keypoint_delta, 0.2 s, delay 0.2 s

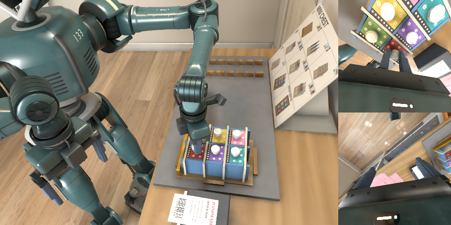R -236 449 312, 0 100 0, 60 0 80, 110. L 8 601 496, 0 100 0, 27 0 -96, 23. Base. Camera 706, -8 68 73, 99 11 0

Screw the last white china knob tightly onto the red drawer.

R500500500 L499500500469500516535500485 B500500500
